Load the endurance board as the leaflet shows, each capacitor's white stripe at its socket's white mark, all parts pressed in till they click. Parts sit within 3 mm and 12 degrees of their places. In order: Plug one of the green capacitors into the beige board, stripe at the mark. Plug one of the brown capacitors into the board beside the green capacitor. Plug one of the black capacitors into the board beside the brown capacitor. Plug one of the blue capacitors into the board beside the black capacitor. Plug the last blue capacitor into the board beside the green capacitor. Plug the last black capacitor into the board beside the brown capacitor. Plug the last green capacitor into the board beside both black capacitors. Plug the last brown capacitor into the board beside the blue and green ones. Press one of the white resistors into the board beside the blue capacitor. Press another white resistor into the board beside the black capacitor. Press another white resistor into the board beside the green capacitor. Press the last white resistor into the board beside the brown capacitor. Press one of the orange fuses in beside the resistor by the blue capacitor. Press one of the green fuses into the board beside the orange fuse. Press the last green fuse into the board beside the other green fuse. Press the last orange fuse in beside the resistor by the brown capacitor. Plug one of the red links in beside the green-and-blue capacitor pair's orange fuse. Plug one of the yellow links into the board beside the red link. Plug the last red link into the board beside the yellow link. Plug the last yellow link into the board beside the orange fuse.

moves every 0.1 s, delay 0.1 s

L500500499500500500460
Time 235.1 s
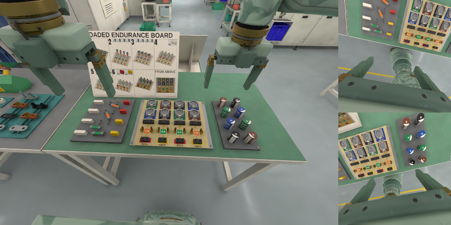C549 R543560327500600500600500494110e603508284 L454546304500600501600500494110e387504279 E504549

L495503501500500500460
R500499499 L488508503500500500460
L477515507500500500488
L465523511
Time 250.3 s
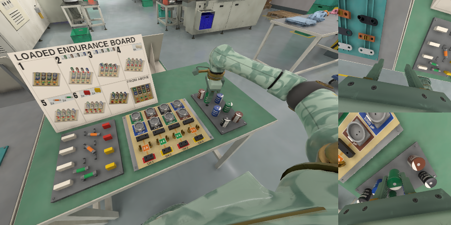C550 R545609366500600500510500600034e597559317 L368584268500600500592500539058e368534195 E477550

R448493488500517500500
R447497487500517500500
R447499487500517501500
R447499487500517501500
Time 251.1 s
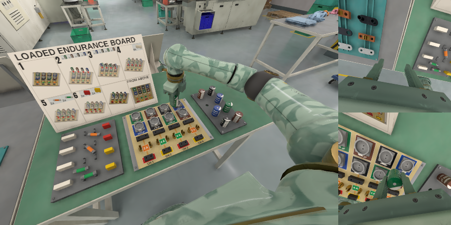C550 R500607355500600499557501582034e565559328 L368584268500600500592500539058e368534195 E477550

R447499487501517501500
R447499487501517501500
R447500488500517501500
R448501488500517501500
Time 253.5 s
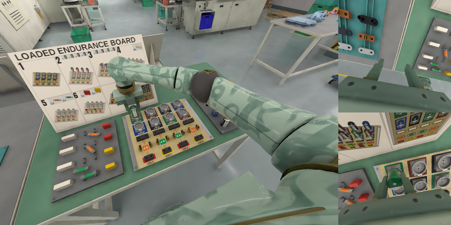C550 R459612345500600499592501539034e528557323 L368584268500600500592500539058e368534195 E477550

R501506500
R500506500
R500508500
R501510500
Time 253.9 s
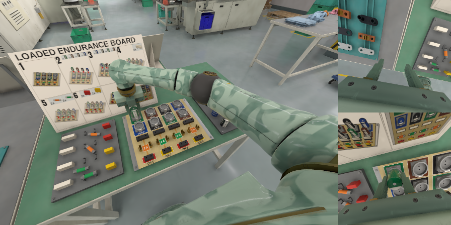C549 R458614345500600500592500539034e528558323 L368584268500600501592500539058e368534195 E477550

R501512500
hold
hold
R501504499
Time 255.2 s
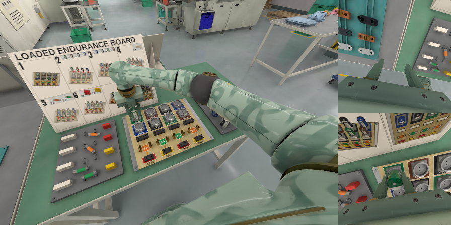C550 R459614344500600500592500539049e529558323 L368584268500600500592500539058e368534195 E477550

hold
R500497501
R500491500
R501482500
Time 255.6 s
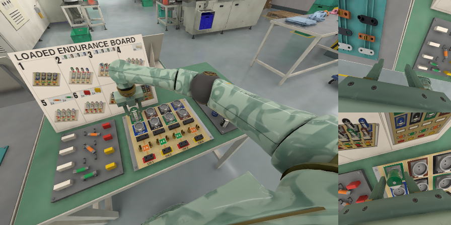C550 R459613345500600500592500539049e529557323 L368584268500600500592500539058e368534195 E477550

R503473500
R513472505500502500500
R528476512500503500500
R541484518499503500500
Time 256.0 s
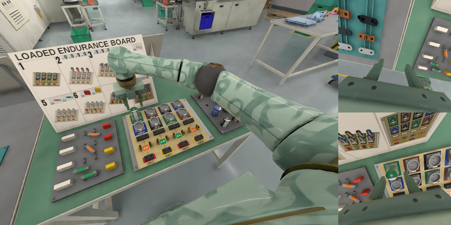C550 R464602347500600500593500537049e535551326 L368584268500600501592500539058e368534195 E477550

R548490521499503500500
R552495522500503500500e543502508
R552498522500503500500e543504504
R553500522499503499500e541503501
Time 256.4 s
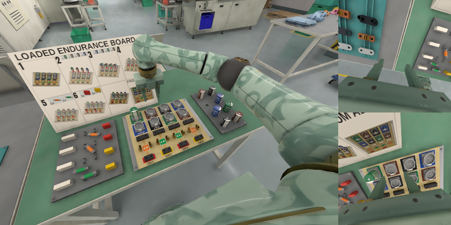C550 R485599357499600500594501533049e553551330 L368584268500600500592500539058e368534195 E477550

R553500522499503499500
R552500522500503499500
R551500522500503500500
R552499522500503500500
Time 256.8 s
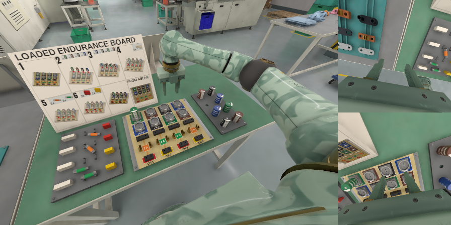C550 R507599367499600499596501529049e570552329 L368584268500600501592500539058e368534195 E477550

R552500522500503499500
R552500522500503499500
R551502522500503500500
R550506522500503500500
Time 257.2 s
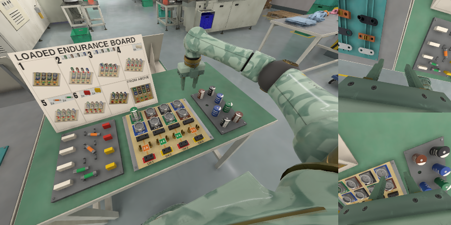C550 R529600376499600499597501525049e582551326 L368584268500600501592500539058e368534195 E477550

R547512521501503499500
R536515516501503499500
R521516509500503500500
R508513503500502500500
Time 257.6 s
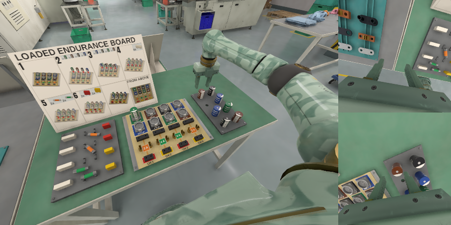C550 R544606383499600499598501521049e586553324 L368584268500600500592500539058e368534195 E477550

R502508501
R501504500
R500502499
hold
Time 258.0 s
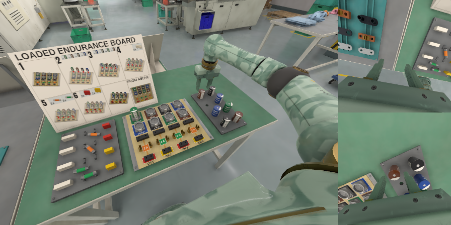C550 R545609384500600499598500520049e586554323 L368584268500600500592500539058e368534195 E477550

hold
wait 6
R499503500
R499509500500499500500
R500516500
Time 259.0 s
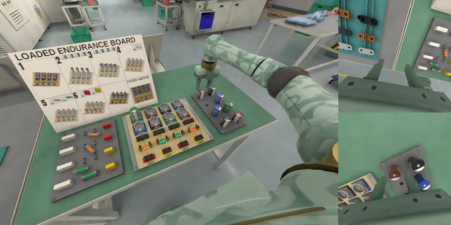C550 R544610384500600499598501520049e586555323 L368584268500600500592500539058e368534195 E477550

R500519500
R500518499
R501513499
R501507499
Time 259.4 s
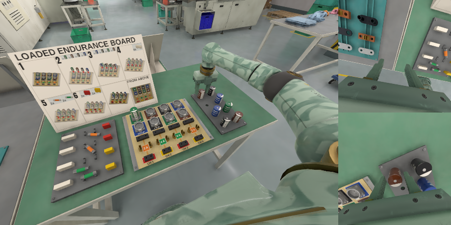C550 R544617384500600499598500521049e585559323 L368584268500600500592500539058e368534195 E477550

R500502500
hold
hold
R500500500500499500460
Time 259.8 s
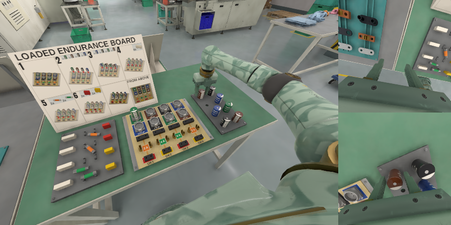C550 R544619384500600499598501521049e585559323 L368584268500600500592500539058e368534195 E477550

R500500499500499500460
R500500499500500500460
R500499500500500500490
R500499500500500500490
R500495500500500500490
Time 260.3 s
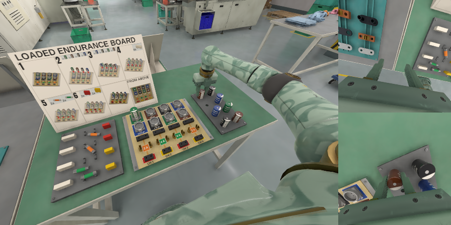C550 R544619384500600499598500521034e584559323 L368584268500600500592500539058e368534195 E477550

R500490499
R500483499
R497478497500499500500
R485475493500498500500
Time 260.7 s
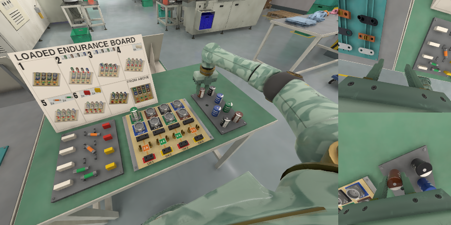C550 R544614383500600499598500522034e585556323 L368584268500600500592500539058e368534195 E477550

R472476487500497500500
R462482482500497500500
R456489479499497500500
R452494478499497500500
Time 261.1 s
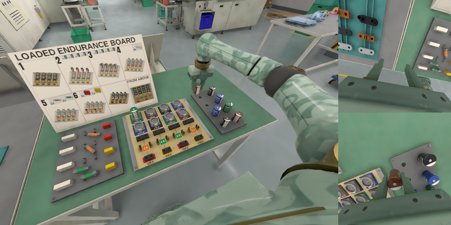C550 R532605378500600500597500525034e581554325 L368584268500600500592500539058e368534195 E477550

R451497478500497500500
R451499478500497500500
R452500478500497501500
R452500478500497501500
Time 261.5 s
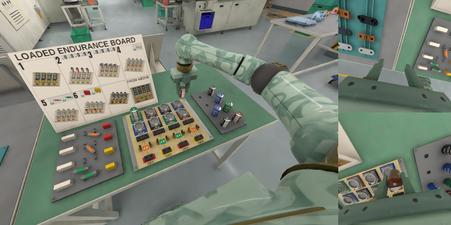C550 R511604368500600499595500530034e570554328 L368584268500600500592500539058e368534195 E477550

R452499478500497500500
R452500478500497500500
R453502478500496501500e463505500
R456506480500497501500
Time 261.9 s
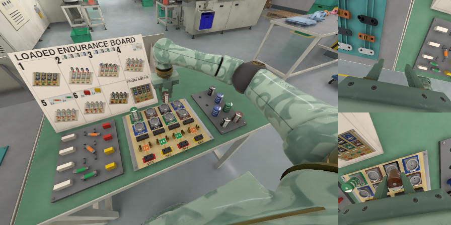C550 R490604359501600500594500534034e555554329 L368584268500600500592500539058e368534195 E477550

R461509482500497500500
R474510488500497500500
R487509494500497501500
R497507498
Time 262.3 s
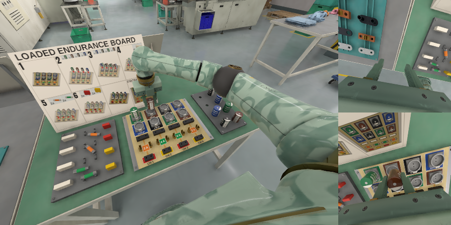C550 R476608352501600499592500538034e545557328 L368584268500600500592500539058e368534195 E477550

R500504499
hold
R500500500
hold
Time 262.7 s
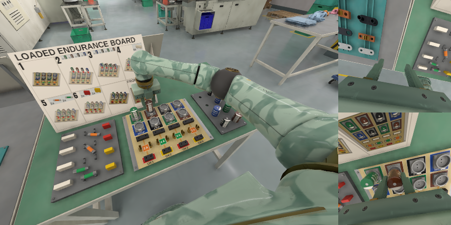C550 R476610352500600499592501539034e545558327 L368584268500600500592500539058e368534195 E477550

hold
hold
R500503500
R501507501
R501507500
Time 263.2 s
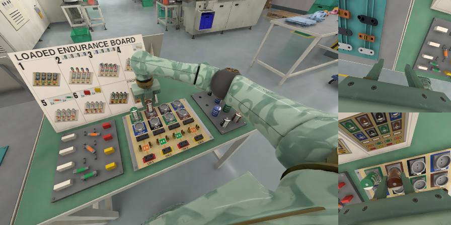C550 R476611352500600499592501539034e544558327 L368584268500600500592500539058e368534195 E477550

R500505500
R500505500
R500506500
R500507499
